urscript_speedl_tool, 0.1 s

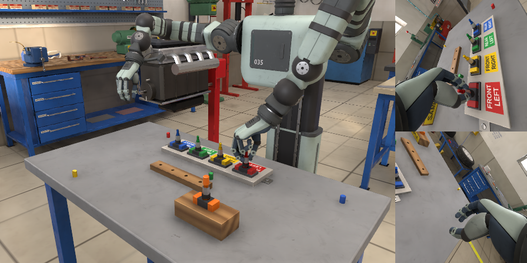R -230 257 1071, 1 100 0, -46 0 -89, 22, tips 12 22 104, 20 56 105, 5 57 105, -8 34 55. L 127 351 780, 2 100 1, 100 -2 1, 6, tips 13 -29 103, 19 -46 104, 6 -49 105, -9 -37 47. Base. Camera 411, 0 34 94, 100 0 0

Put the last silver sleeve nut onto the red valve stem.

speedl(in_tool([0.000, 0.000, 0.000, 0.00, 0.00, 0.00]), a=5) # right
rq_move(186) # right
set_thumb([0.000, 0.000, 0.000]) # right
set_index([0.000, 0.000, 0.000]) # right
set_middle([0.000, 0.000, 0.000]) # right
set_ring([0.000, 0.000, 0.000]) # right
speedl(in_tool([-0.002, 0.003, -0.001, 0.00, -0.02, 2.08]), a=5) # left
rq_move(255) # left
set_thumb([0.000, 0.000, 0.000]) # left
set_index([0.000, 0.000, 0.000]) # left
set_middle([0.000, 0.000, 0.000]) # left
set_ring([0.000, 0.000, 0.000]) # left
set_base([0.000, 0.000, 0.00])
